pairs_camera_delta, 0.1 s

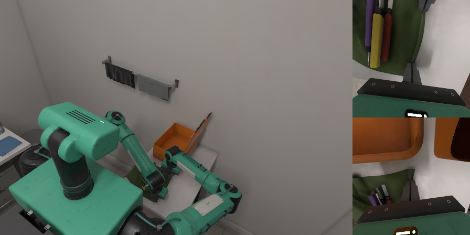R -36 359 1251, -10 78 61, 90 33 -27, 2. L -103 436 1139, -2 66 75, 90 33 -28, 2. Base. Camera 1063, 10 -79 -61

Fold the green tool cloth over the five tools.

R: position x=-2 y=+2 z=+2 rotation rx=+0.1 ry=+0.0 rz=+0.0 grip=-1 | L: position x=-2 y=+1 z=+3 rotation rx=-0.1 ry=+0.1 rz=+0.1 grip=+1 | base forward=+0 left=+0 turn_left=+0.0
